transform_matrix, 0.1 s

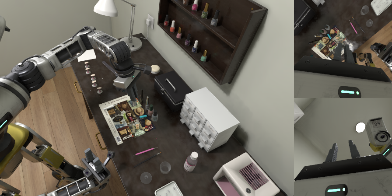R 380 50 242, 0 0 100, -89 46 0, 36. L 428 328 261, 26 -4 -97, -17 -99 -1, 10. Camera 612 -190 889, -16 64 -75, 95 30 5
right matrix: 0.459 -0.888 0.000 0.380 0.888 0.459 -0.001 0.050 0.001 0.001 1.000 0.242; gripper: 0.036
left matrix: 0.951 -0.167 0.259 0.428 -0.163 -0.986 -0.036 0.328 0.261 -0.009 -0.965 0.261; gripper: 0.010

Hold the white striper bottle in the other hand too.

right matrix: 0.482 -0.876 0.000 0.380 0.876 0.482 -0.001 0.050 0.001 0.001 1.000 0.242
left matrix: 0.918 -0.311 0.248 0.421 -0.299 -0.950 -0.085 0.280 0.262 0.004 -0.965 0.283; gripper: 0.000
